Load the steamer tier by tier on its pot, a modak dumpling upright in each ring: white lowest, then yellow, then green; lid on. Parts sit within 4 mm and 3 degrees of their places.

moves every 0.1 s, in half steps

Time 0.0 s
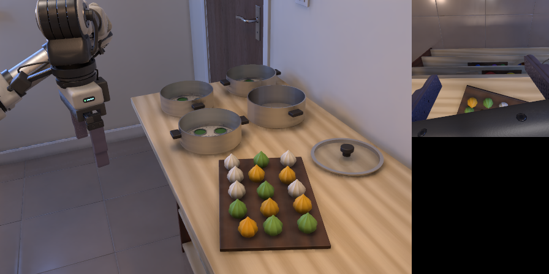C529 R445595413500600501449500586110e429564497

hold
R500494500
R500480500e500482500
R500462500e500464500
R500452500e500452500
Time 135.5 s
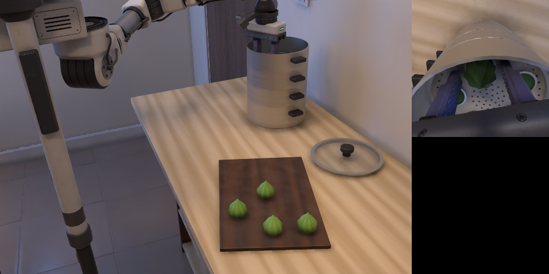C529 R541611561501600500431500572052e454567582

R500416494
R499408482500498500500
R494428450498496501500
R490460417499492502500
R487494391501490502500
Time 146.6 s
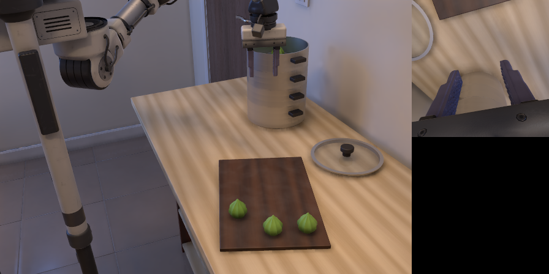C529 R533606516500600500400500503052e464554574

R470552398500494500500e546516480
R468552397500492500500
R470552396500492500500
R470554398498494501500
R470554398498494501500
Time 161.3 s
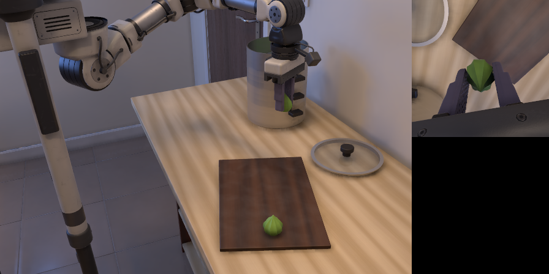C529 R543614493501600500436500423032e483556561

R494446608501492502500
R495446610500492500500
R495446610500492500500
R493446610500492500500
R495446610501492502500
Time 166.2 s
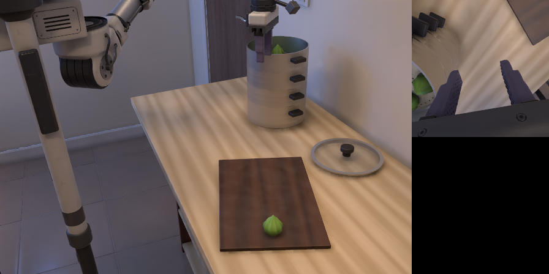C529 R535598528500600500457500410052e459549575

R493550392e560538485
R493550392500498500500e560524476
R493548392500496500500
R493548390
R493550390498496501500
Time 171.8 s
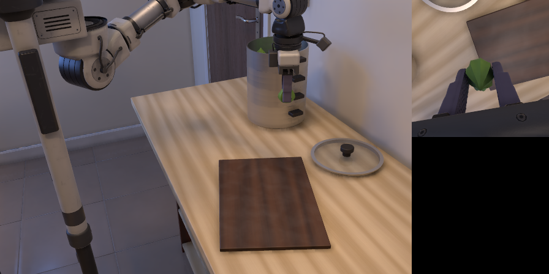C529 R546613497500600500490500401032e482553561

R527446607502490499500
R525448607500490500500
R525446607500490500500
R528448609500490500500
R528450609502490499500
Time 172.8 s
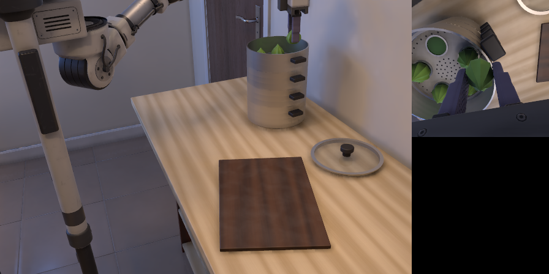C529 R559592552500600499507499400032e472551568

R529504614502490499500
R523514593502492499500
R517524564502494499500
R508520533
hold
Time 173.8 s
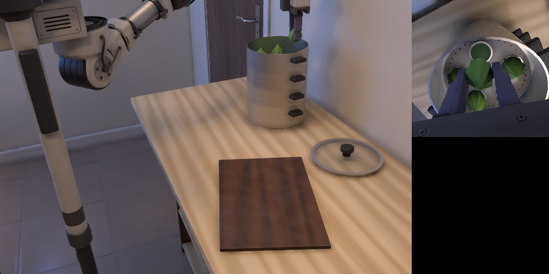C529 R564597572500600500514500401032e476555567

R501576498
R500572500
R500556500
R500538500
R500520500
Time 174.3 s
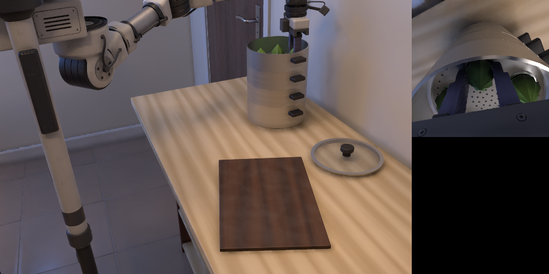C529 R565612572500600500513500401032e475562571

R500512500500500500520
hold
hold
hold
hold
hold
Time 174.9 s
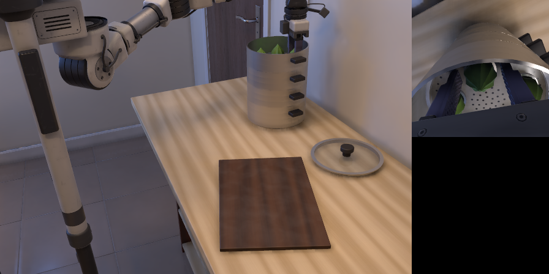C529 R565614572500600500513500401052e474563571

R500476500
R499448498
R501418496
R504408486500502500500
R516426456500504500500
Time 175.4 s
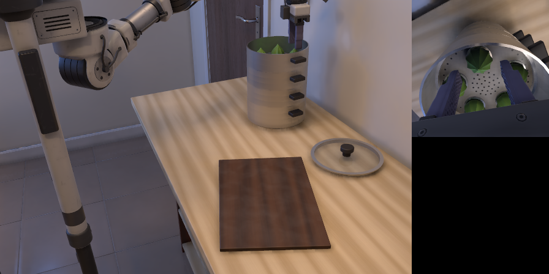C529 R565600571500600500513500401052e476557568

R526458426500506500500
R535484400500508500500
R539498391500510500500
R540510386500510500500
R538522389500508500500
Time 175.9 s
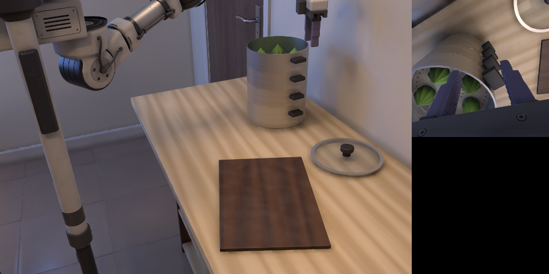C529 R573595548500600500506500400052e485554558

R534548401500508500500
R529572414498508501500
R526590426498508501500
R525594430500508500500
R524596433500510500500
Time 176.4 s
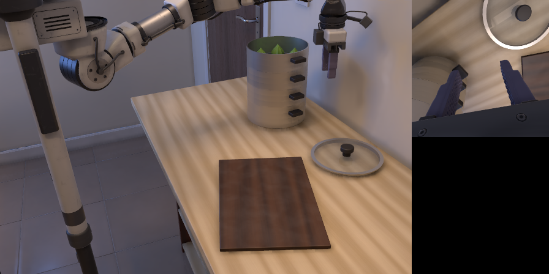C529 R580613526500600500499500400052e494562551

R524596433499510498500
R524596433499508498500
R524596431500508500500
R524596433500508500500
R523592435500510500500
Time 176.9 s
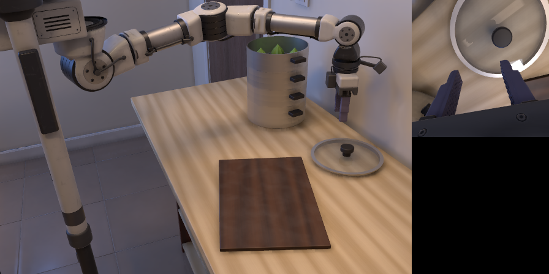C529 R586637509499600500492500400052e503574542

R520578446499508498500
R515556458499506498500
R508530479
hold
R500502500
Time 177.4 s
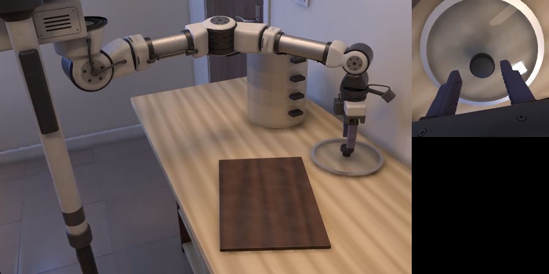C529 R589649500500600500487500401052e507581536

hold
R500500500
R499506498
R497520497
R497532497
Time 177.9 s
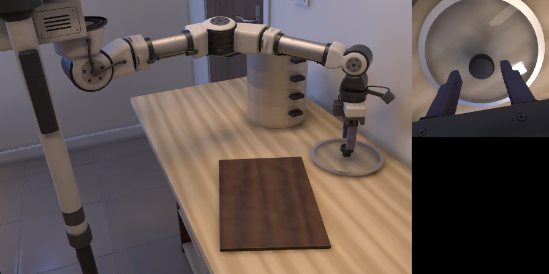C529 R589651500500600500487500401052e507582536

R499536498
R499528498
R500522500
R501512502
hold
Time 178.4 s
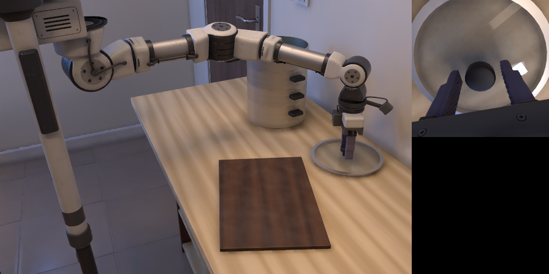C529 R589658500500600500487500401052e507585535

R500500500
R500500500500500500472
hold
R500500500
hold
hold
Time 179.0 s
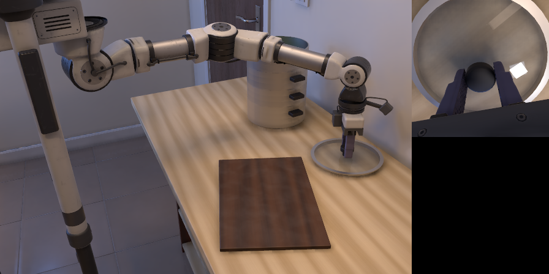C529 R589658500500600500487500401035e507585535

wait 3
R500474500
R498446501
R496412507
R490392515
R486380525
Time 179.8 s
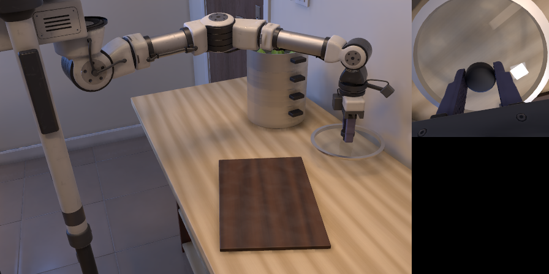C529 R588643501500600500487500401035e505577538

R484380530
R482382530
R484382532
R482384532
R482384532
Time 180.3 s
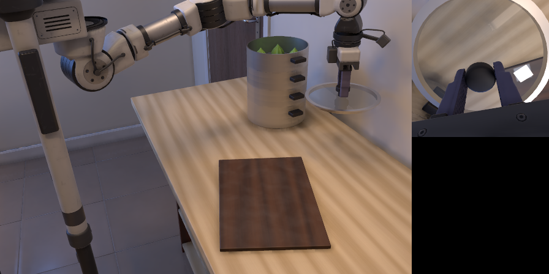C529 R584614509500600500487500401035e500563543

R482384532
R480388537
R469410557
R458436579
R449466596
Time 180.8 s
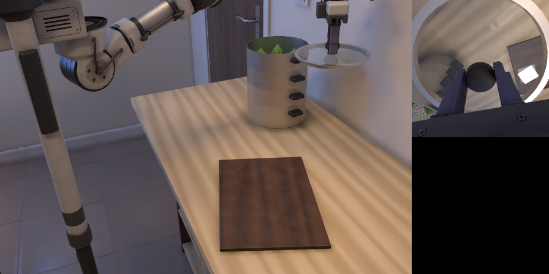C529 R577590522500600500487500401035e493551547

R444486602
R442496607
R442498607
R442498607
R443498604
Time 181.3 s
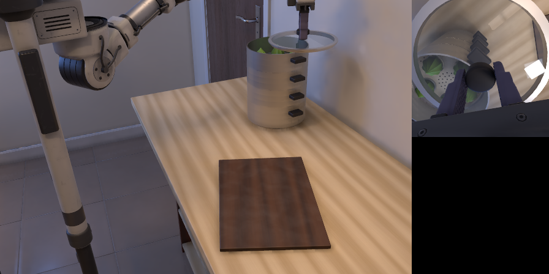C529 R564588545500600500487500401035e476550564

R443500606
R444504602
R456516579
R471524552
R486520525
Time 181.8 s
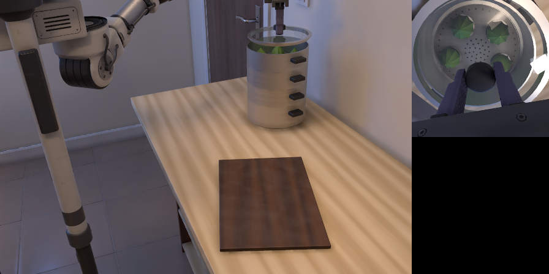C529 R551591569500600500487500401035e463552574

hold
hold
hold
hold
R502510499
R502522499
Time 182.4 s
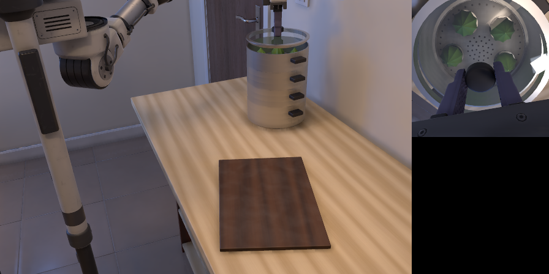C529 R551592571500600500487500401035e462553574

R502528499
R500524500
R498516501
R498510501500500500517
R500504500
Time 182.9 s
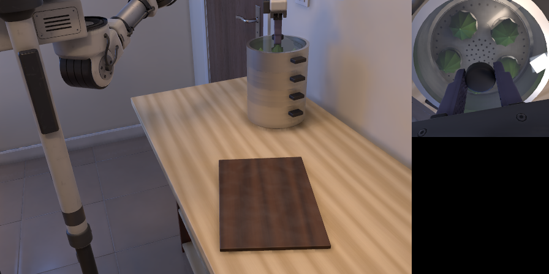C529 R551598571500600500487500401035e462555576

hold
hold
hold
hold
R499480498
R498456499
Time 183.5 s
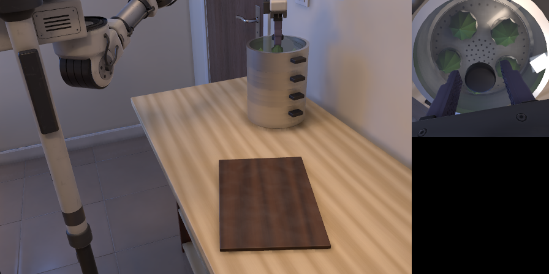C529 R551597571500600500487500401052e462555575

R488430493
R475420486
R452426472
R433444463
R433462463
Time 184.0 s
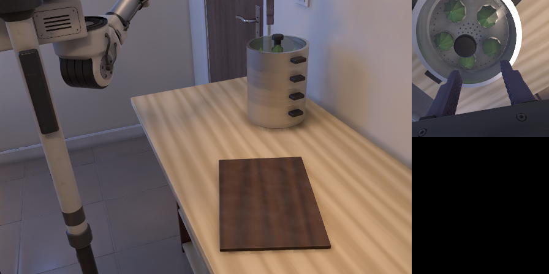C529 R542580566500600500487500401052e455546574

R450474471
R475488484
R490498495
hold
hold
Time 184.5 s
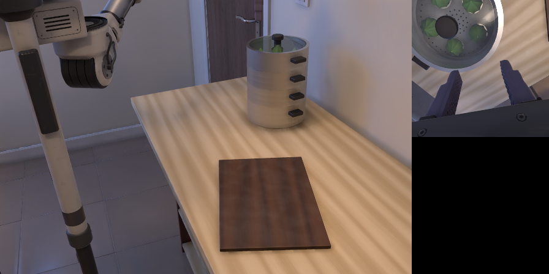C529 R535577562500600500487500401052e450544575

hold
hold
hold
hold
hold
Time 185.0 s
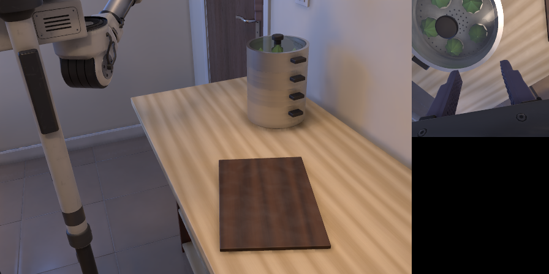C529 R535577562500600500487500401052e450544575

hold
hold
hold
hold
hold
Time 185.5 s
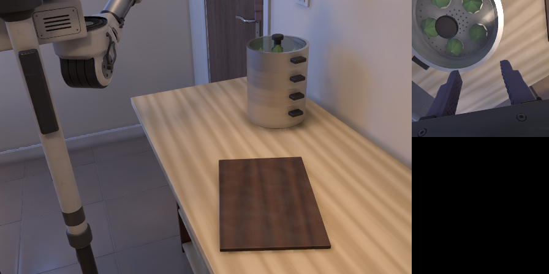C529 R535577562500600500487500401052e450544575

done
